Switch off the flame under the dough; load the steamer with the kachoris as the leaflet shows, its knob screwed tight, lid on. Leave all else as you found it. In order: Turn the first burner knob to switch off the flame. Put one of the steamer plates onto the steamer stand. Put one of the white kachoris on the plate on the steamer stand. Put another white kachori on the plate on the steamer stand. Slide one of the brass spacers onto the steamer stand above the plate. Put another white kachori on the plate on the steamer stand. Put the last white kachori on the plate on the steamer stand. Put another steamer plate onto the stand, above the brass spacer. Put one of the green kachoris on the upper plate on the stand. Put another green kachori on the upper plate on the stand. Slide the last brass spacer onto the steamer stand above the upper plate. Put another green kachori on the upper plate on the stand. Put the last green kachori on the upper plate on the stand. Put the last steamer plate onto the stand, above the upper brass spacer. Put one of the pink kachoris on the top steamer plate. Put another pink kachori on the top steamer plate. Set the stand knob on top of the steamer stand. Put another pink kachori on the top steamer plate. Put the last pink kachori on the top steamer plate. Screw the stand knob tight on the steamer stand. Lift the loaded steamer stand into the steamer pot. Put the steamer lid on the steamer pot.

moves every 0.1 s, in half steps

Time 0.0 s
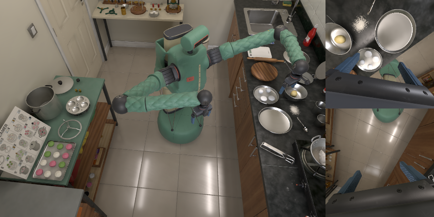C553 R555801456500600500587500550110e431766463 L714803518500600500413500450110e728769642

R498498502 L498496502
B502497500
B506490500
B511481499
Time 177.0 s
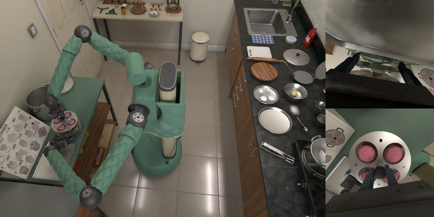C553 R309838482500600500560500580030e364722581 L308867464504553585400500505110e400808337

R502496502500610500500
R502496502502602500500e543470424
R502496502502566500500
R502496502502524500500
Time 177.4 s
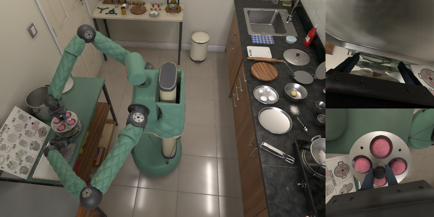C553 R309838482500600500599500513030e374714569 L309867464504553585400500505110e400808338

hold
hold
R502496502500498500514
hold
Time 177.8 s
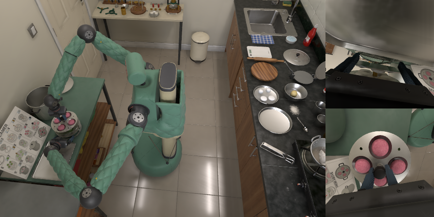C553 R309838482500600500599500512038e374713568 L308867464504553584400500505110e399808338

hold
hold
R502498500500492500500
R502498500500454500500
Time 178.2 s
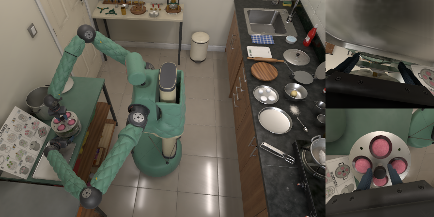C553 R309838482500600500599500514044e374714569 L308867464504553585400500505110e400808337

R504498503500414500500
R501498504500394500500
R501498504500388500500
R502496502500390502500
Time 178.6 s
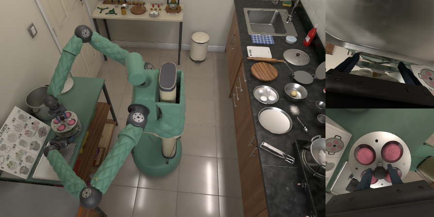C553 R309838482500600500564500577044e363723582 L308867464504553584400500505110e399808338

R504496501500392502500e447560538
R504498501500390500500
R502498500500390500500
R502498502500392500500e453564527
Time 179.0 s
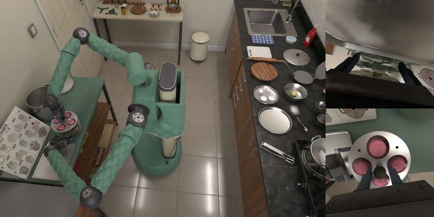C553 R309838482500600500488500599044e354734592 L308867464504553584400500505110e400808337

R502498502500388500500
R504498501500390500500
R504498503500390500500e463564518
R502498502500390500500
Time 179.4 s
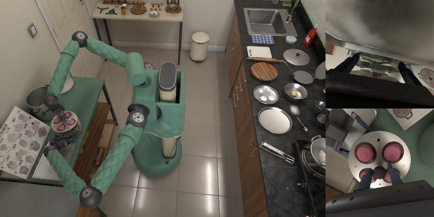C553 R309838482500600500418500557044e346746599 L308867464504553584400500505110e400808337

R502496500500392500500
R502496500500392500500e470558509
R502498500500390500500
R504498503500392500500e475552504
